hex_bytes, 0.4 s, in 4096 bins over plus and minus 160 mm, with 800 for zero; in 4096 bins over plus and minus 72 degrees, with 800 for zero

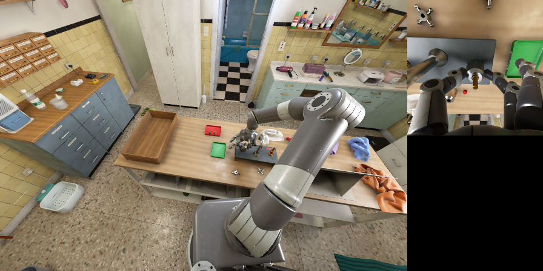R 292 809 567, 0 100 0, -98 0 21, 35, tips 0 -30 176, 30 95 176, 0 28 178, -30 94 177. Base. Camera 925, 0 77 63, 100 0 0

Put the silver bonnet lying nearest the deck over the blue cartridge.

7F6804801800800D01DE2800800800800800800800800800800800800800800800
